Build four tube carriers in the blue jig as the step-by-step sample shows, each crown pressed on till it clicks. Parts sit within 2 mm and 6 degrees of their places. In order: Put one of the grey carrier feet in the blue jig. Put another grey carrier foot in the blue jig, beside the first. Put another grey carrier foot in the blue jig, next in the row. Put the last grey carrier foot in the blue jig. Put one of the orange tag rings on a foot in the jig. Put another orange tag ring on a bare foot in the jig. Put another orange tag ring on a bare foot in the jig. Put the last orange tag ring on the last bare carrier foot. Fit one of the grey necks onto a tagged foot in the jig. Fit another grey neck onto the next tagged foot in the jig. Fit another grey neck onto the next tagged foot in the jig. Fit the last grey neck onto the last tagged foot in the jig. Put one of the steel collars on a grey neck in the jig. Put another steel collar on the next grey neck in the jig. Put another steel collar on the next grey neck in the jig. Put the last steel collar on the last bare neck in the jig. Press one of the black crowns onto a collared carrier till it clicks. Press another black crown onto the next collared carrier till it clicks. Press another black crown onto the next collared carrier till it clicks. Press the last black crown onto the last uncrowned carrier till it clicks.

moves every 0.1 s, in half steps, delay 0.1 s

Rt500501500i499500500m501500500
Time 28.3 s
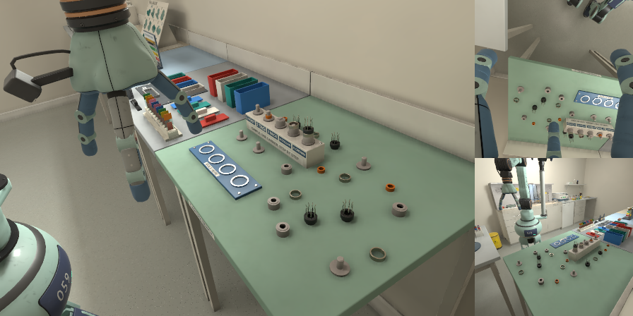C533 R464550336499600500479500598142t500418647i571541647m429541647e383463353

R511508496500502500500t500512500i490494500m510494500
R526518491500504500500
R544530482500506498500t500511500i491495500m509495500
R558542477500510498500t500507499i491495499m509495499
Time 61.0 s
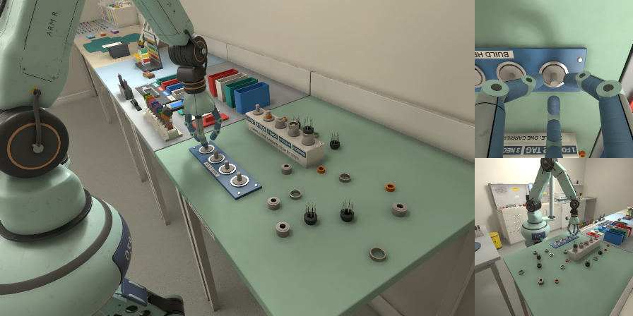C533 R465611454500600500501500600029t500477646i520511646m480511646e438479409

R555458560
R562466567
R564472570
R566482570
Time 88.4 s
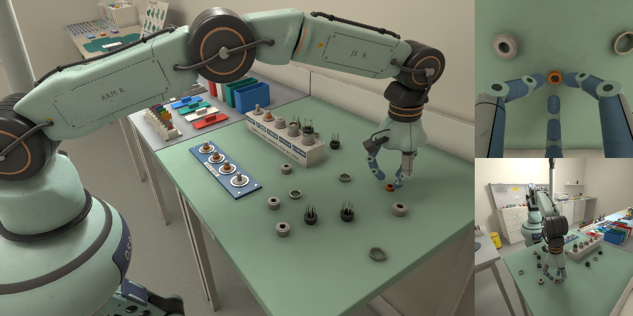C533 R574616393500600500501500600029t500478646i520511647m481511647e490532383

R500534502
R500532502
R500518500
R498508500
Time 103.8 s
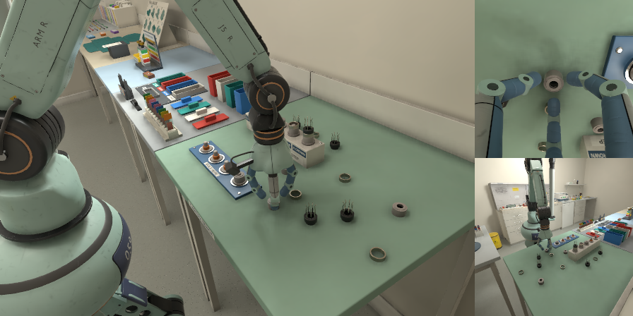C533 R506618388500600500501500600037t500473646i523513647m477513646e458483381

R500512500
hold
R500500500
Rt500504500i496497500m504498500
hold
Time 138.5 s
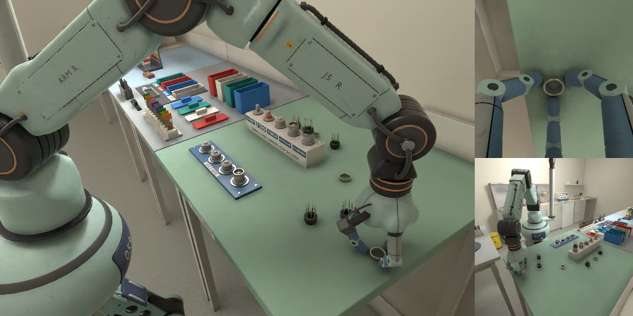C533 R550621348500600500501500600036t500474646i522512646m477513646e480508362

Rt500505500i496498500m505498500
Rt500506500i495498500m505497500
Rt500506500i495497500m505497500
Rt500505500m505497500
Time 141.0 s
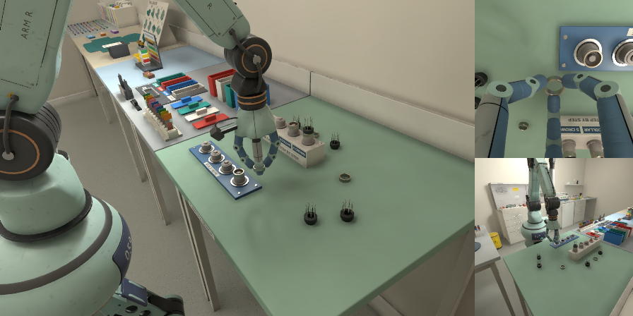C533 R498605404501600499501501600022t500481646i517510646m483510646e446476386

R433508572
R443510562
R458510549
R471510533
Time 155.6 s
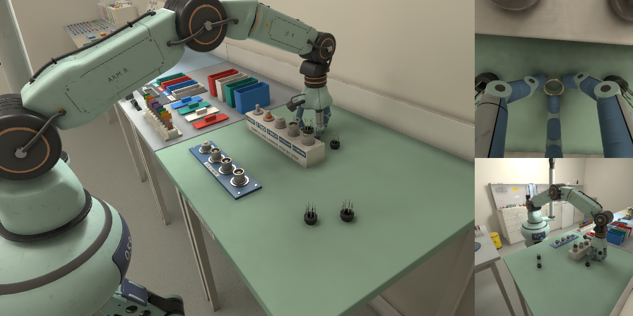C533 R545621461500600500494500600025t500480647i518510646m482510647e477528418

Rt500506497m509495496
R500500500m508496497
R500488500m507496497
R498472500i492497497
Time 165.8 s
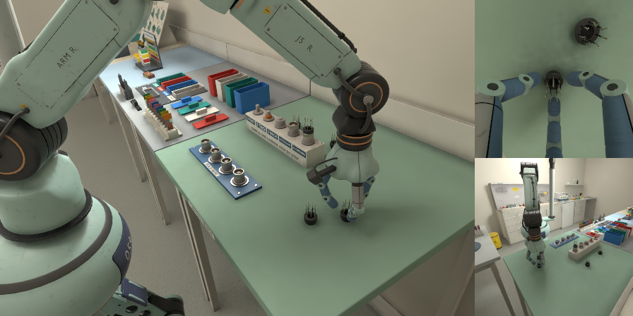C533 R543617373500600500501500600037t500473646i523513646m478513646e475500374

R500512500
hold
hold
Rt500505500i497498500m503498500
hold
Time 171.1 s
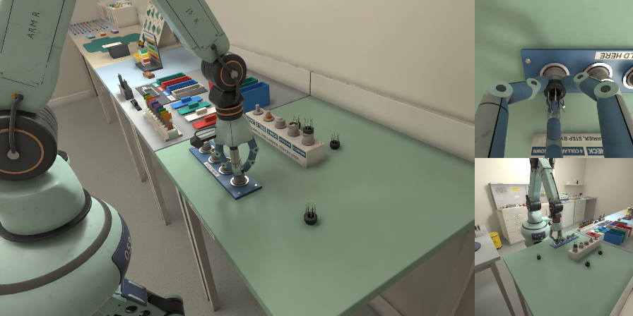C533 R488613410500600500501500600019t500484644i516510644m484509644e447477390

R502490500
R500492500
Rt500531479m538479467
R500498500
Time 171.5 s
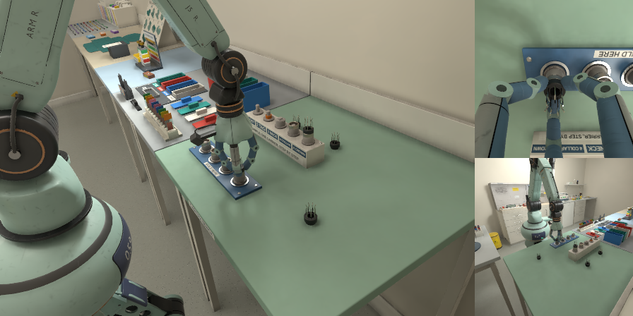C533 R488612410500600500501500600019t500484645i515510644m484509645e446477390

hold
hold
R500506500
R500510500t500525485i471482478m531483477
Rt500509496i489493494m512493494
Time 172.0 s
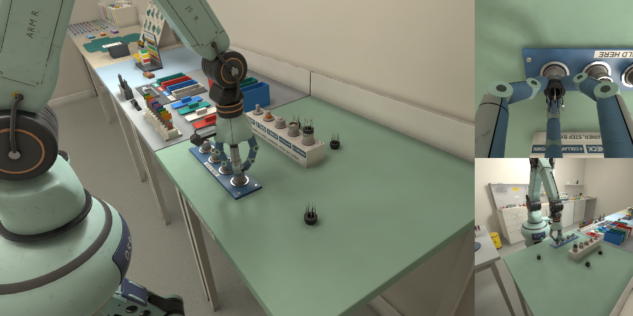C533 R488613410500600500501500600019t500484645i515510644m484509645e446477390

Rt500499500i501500500m499500500
R500502500t500497500i502502500m497501500
Rt500496500i503502500m497502500
hold
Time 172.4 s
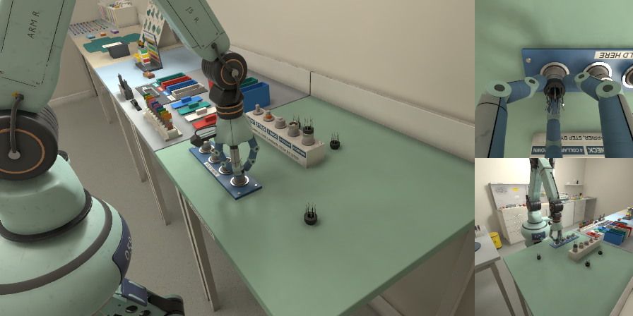C533 R488613410500600500501500600025t500481645i518511645m482510645e446477390

hold
Rt500498500m499501500
R500498500t500497501i502501501m498501501
R500484500t500496501m498502501
R500466500i503501501m498502501
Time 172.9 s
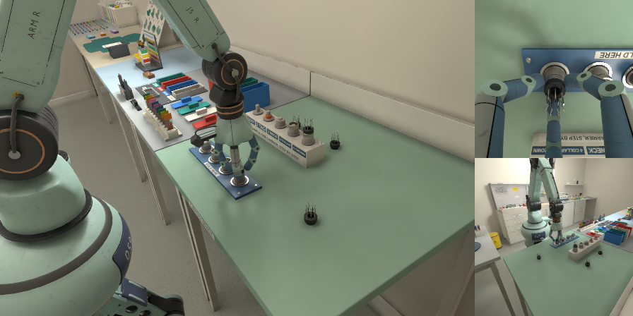C533 R488613410500600500501500600031t500477646i520512645m479511646e447477390

R500446500t500498501
R503434494
R523436474t500499500m499500500
R546448452
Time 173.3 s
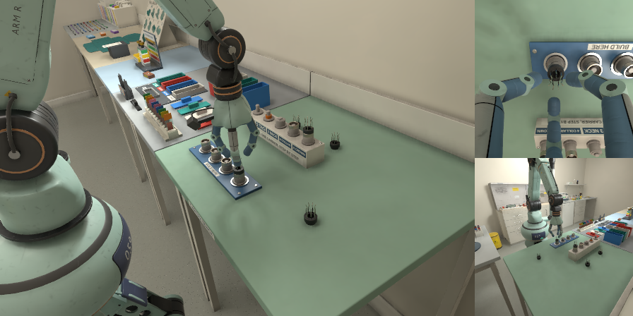C533 R489600409500600500501500600035t500474647i522513646m478513646e439472386

R561474439
R568498432
R571516428
R569524430
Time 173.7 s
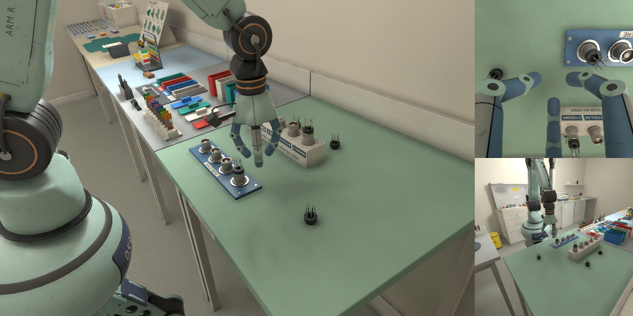C533 R502596396500600501501499600036t500474646i522513646m477513646e441472382

R569530430
R566534434
R559534440
R551530449
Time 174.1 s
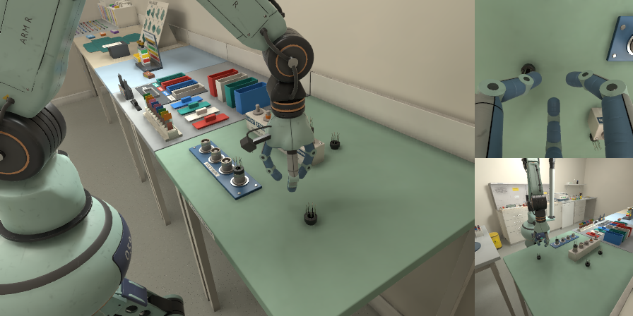C533 R517603381499600501501499600036t500474646i522513646m477513646e453479378

R538524461
R526518472
R513508486
hold
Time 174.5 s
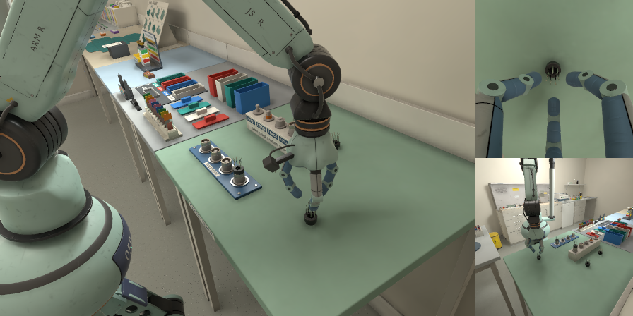C533 R524607373499600500501500600036t500474646i522513646m477513646e461485374

hold
hold
R498518502
R498538502
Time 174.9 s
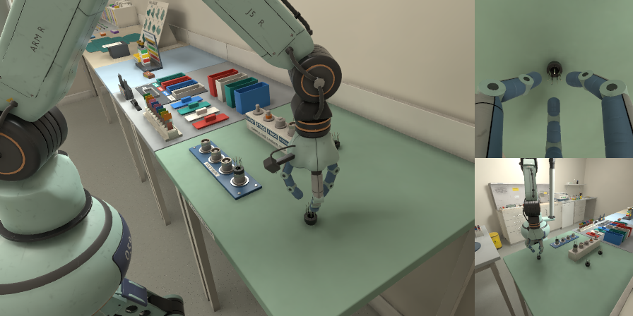C533 R524607373500600500501500600036t500474646i522513646m477513646e461485374

R498550502
R500550502
R500540500
R500526500
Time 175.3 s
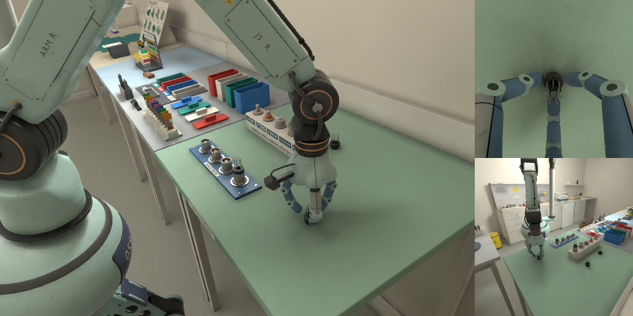C533 R524618373500600500501500600036t500474646i522513646m477513646e466490374

R498514500
hold
hold
Rt500504500i497498500m504498500
hold
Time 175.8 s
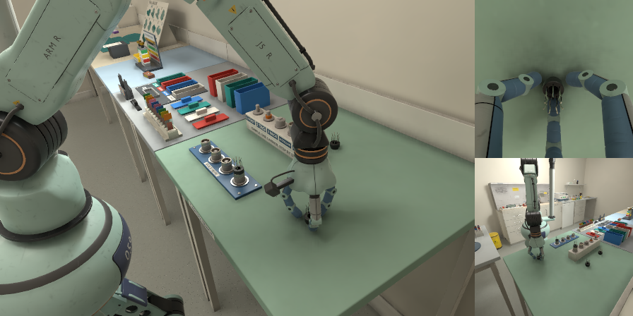C533 R524620373500600500501500600036t500474646i522513646m477513646e468492374

Rt500504500
Rt500504500i497498500m504498500
Rt500504500i497498500m504498500
Rt500504500
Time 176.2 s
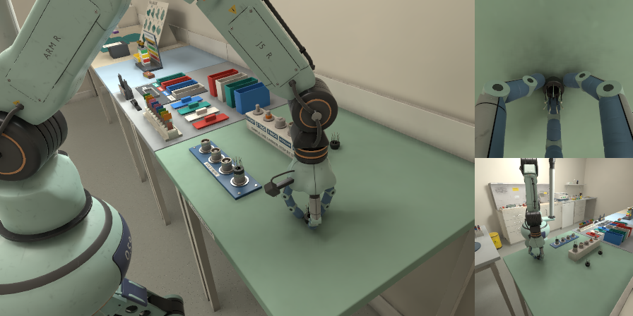C533 R524620373500600500501500600027t500479646i519511646m482511646e468492374

Rt500499500i497498500m499500500
Rt500502499i497499499m503498498
Rt500506497i493496497m507495496
Rt500508497i492496496m510494495
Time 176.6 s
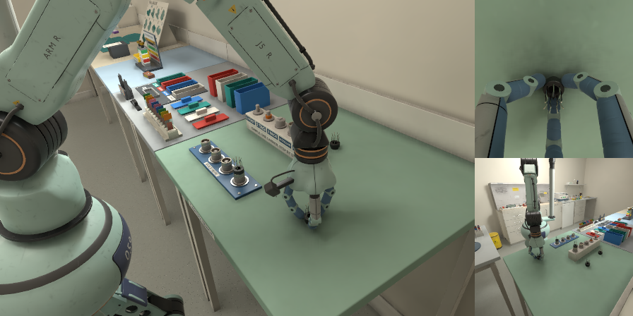C533 R524620373500600500501500600025t500479646i517510646m482510646e468492374

R500498500t500506498i494497497m508496497
R500486500
R497474504
R489460514m507495497
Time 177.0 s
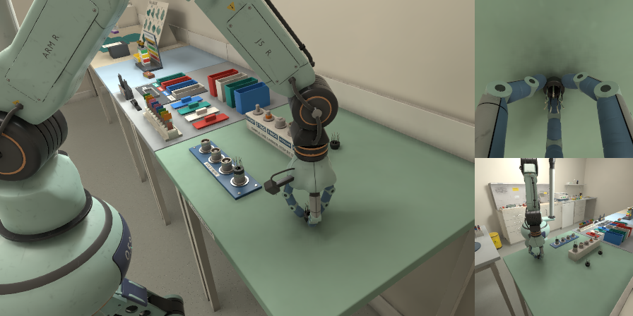C533 R524618373500600500501500600023t500481646i517510646m483510646e467491374

R476450530
R458446547
R445446563
R439454572
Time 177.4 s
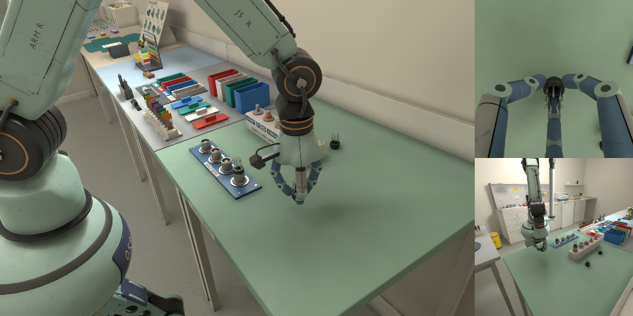C533 R517608381500600500501500600023t500480646i517510646m483510646e459484377

R437462573t500506498i493496497m507494497
R436468575t500507497i492495496m509494496
R434474579t500508496i491494495m510493495
R432482578
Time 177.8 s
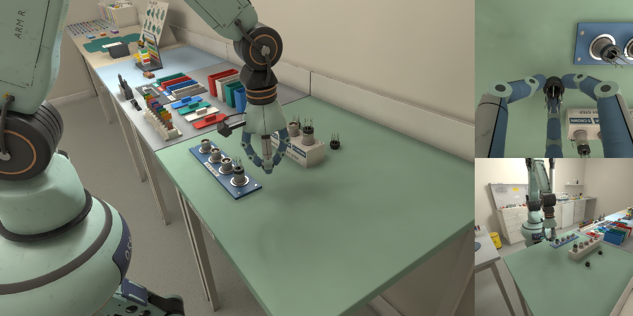C533 R503599398501600500501500600023t500481646i517509646m483510646e446475382

R431488580i491495496
R431496580t500508497
R434508577
R444524566
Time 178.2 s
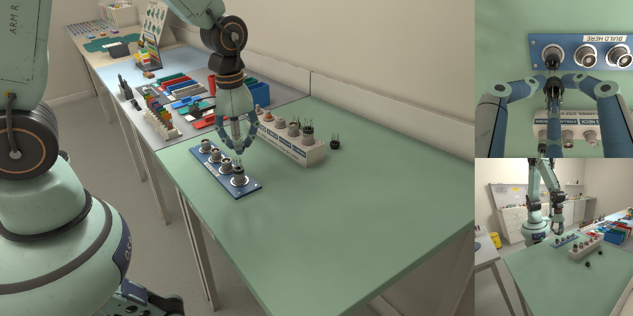C533 R488598415501600499501501600022t500481646i517509646m484510646e437472386

R455536552
R473540531
R487536514
R497522506t500506497i492497496m508494496
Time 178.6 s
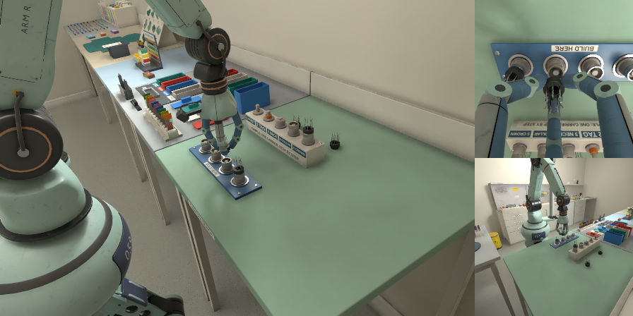C533 R480605424500600499501501600022t500481646i517509646m484510646e438473392

Rt500505498i494498498m506495497
R500500500
hold
R500502500t500508497i491495496m509494496
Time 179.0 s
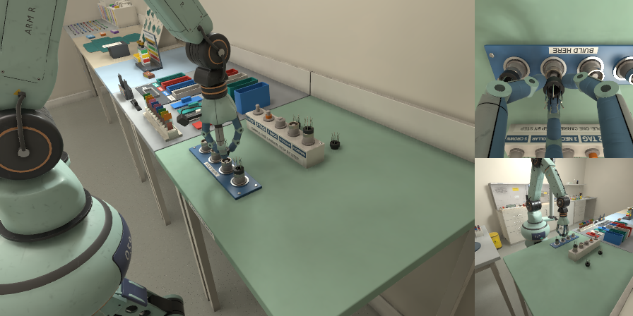C533 R480607425500600500501500600023t500480646i517510646m483510646e439474393

R500512498t500516492i481490489m519488489
R500522498t500524487i471484480m528483480
R500522500t500525486i470484479m530482478
R500516500t500524487i472484480m529482479
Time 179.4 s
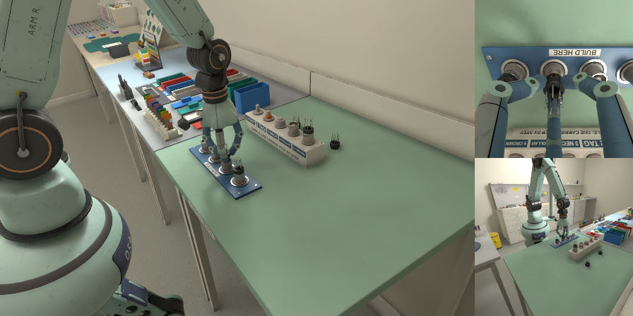C533 R480610425500600500501500600020t500482646i516509645m484509646e441475394

R500512500
R500512500
Rt500526484i469483477m532480474
Rt500530480i467482474m536479469
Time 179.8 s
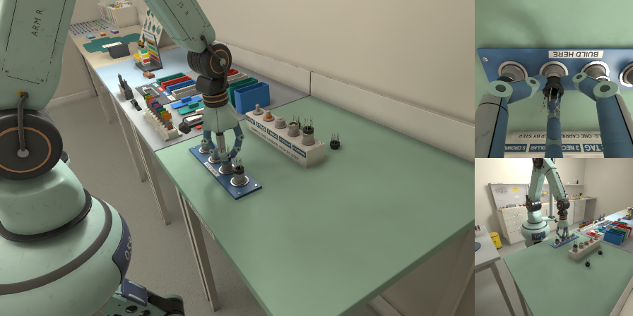C533 R480612425500600500501500600020t500482646i515509644m484509646e443476395

Rt500529481i468482474m535479470
Rt500529481i467481473
R500500500t500529481i467480473m536479469
R500492500t500524486i472483480m530482477
R500482500t500518490i479487487m524485484
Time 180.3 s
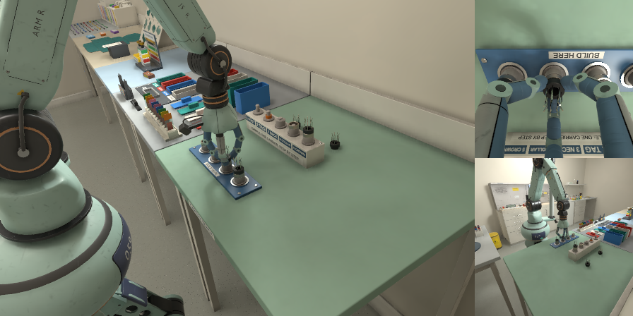C533 R480612425500600500501500600020t500483645i515509644m484509646e443477396

R500474500t500512494i485491492m517489490
R500472500t500508497i490494496m511492494
R500482500t500507497i491496496m510493495
Rt500507497i492497496m508493495
